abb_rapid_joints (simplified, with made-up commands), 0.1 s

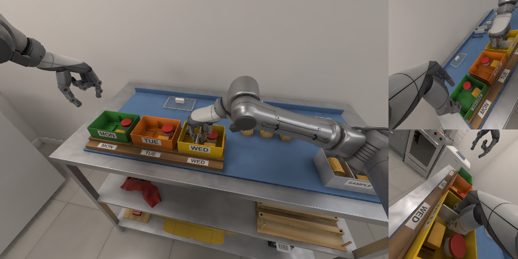R joints 60 46 -53 124 69 -64 8, 562 -16 60, 9 4 -99, 25 97 6, 0, tips 17 43 135, 27 56 136, 6 58 135, -12 47 60. L joints 84 94 -69 122 99 -54 16, 585 326 214, 0 0 -100, -82 58 0, 28, tips 14 -20 134, 16 -82 135, 7 -47 80, -11 -44 71. Torso joints 632. Base. Head 0 42. Camera 139 1 488, 74 0 -67, 0 -100 0
T_ROB_R: MoveAbsJ [59.6,46.3,-53.5,124.0,69.2,-64.0,7.9], v10, fine, tool0;
T_ROB_R: g_MoveTo 0.0;
T_ROB_R: Set_thumb [17.2,42.6,134.6];
T_ROB_R: Set_index [26.8,56.2,136.1];
T_ROB_R: Set_middle [6.4,58.4,135.0];
T_ROB_R: Set_ring [-11.6,47.0,60.0];
T_ROB_L: MoveAbsJ [83.6,93.6,-68.9,122.4,99.2,-54.4,15.6], v10, fine, tool0;
T_ROB_L: g_MoveTo 28.3;
T_ROB_L: Set_thumb [13.6,-20.1,133.7];
T_ROB_L: Set_index [16.4,-82.0,135.3];
T_ROB_L: Set_middle [7.1,-47.1,80.2];
T_ROB_L: Set_ring [-10.9,-43.6,71.1];
Set_torso [632.2];
Set_base [0.0,0.0,0.0];
Set_head [-0.1,41.9];

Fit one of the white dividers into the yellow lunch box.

T_ROB_R: MoveAbsJ [59.6,46.3,-53.5,124.0,69.2,-64.0,7.8], v10, fine, tool0;
T_ROB_R: Set_thumb [17.2,41.6,134.6];
T_ROB_R: Set_index [26.9,56.0,137.1];
T_ROB_R: Set_middle [6.4,59.4,135.0];
T_ROB_R: Set_ring [-11.6,47.1,60.0];
T_ROB_L: g_MoveTo 28.2;
T_ROB_L: Set_thumb [13.9,-20.0,133.8];
T_ROB_L: Set_index [16.4,-81.5,135.3];
T_ROB_L: Set_middle [7.1,-47.2,79.5];
T_ROB_L: Set_ring [-10.9,-43.5,71.2];
Set_base [0.1,0.1,0.0];
